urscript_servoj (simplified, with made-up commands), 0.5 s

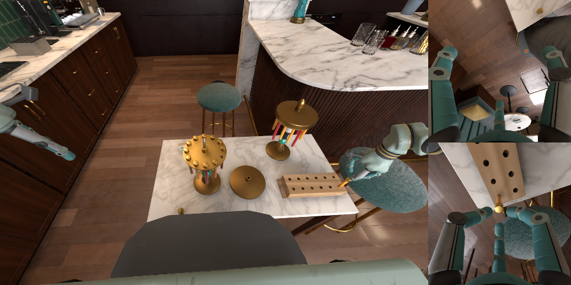R joints 81 77 -110 74 -104 73 -154, 394 -616 162, 0 0 -100, 63 -78 0, 28, tips 0 -22 146, 19 11 147, -19 11 147. L joints 137 78 -114 122 -117 131 -93, 334 399 461, 0 0 -100, 0 -100 0, 142, tips 0 82 147, 71 -41 147, -71 -41 147. Torso joints 467. Base. Camera 102 -5 759, 64 -4 -76, -6 -100 0
right: servoj([1.4174, 1.3455, -1.9127, 1.2902, -1.8184, 1.2807, -2.6829])
right: rq_move(204)
right: set_thumb([0.000, -0.022, 0.146])
right: set_index([0.019, 0.011, 0.147])
right: set_middle([-0.019, 0.011, 0.147])
left: servoj([2.3951, 1.3543, -1.9869, 2.1295, -2.0476, 2.2806, -1.6168])
left: rq_move(0)
left: set_thumb([0.000, 0.082, 0.147])
left: set_index([0.071, -0.041, 0.147])
left: set_middle([-0.071, -0.041, 0.147])
set_torso([0.467])
set_base([0.000, 0.000, 0.0000])

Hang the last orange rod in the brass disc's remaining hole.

right: servoj([1.3192, 1.3046, -1.9085, 1.2342, -1.7509, 1.1736, -2.6711])
right: rq_move(230)
right: set_thumb([0.000, -0.016, 0.146])
right: set_index([0.012, 0.007, 0.147])
right: set_middle([-0.012, 0.007, 0.147])
set_base([0.000, 0.000, -0.0001])
